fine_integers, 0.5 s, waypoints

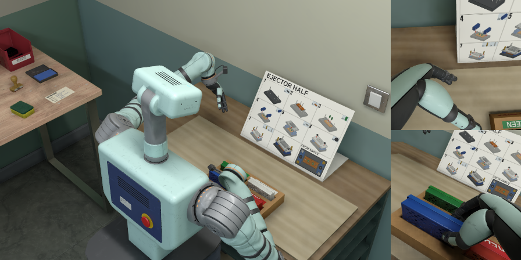R 357 24 83, 0 45 -90, 100 2 1, 18, tips 13 23 104, 18 54 106, 3 54 105. L 557 243 201, -35 -64 -69, -70 -31 64, 81, tips 13 9 104, 18 -85 106, 4 -89 105. Base. Camera -638 -813 1353, 55 56 -62, 70 -71 -2
35743,2370,8338,-19401,-19934,-4688,1850,1313,2319,10415,1816,5409,10555,330,5448,10492,55699,24345,20123,20538,-11008,-111,8060,1274,930,10361,1801,-8473,10564,362,-8860,10509,0,0,0

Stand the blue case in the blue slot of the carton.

35786,2388,7615,-19409,-19925,-4697,368,1444,4079,9804,1660,4094,10129,372,4881,10294,55698,24362,20121,20536,-11007,-115,8060,1305,941,10317,1816,-8813,10409,366,-8882,10506,0,6,-1
